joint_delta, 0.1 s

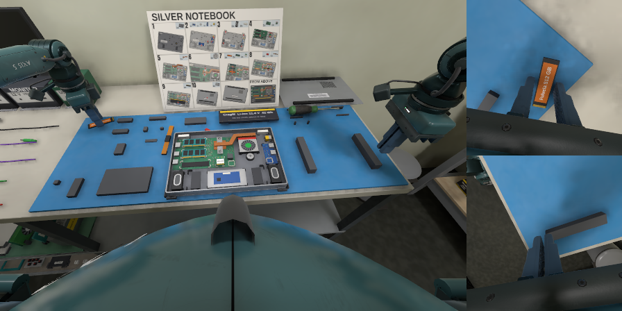R joints 88 75 -85 111 -89 93 -52, 402 -364 101, 0 0 -100, 100 -5 0, 4. L joints 93 42 -114 43 -72 76 118, 588 445 25, 0 0 -100, 88 48 0, 29. Torso joints 369. Base. Head 0 52. Camera 105 0 440, 62 0 -78, 0 -100 0

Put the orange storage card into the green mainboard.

R500500500500500500500503 L497499501498500497499500 B500500500
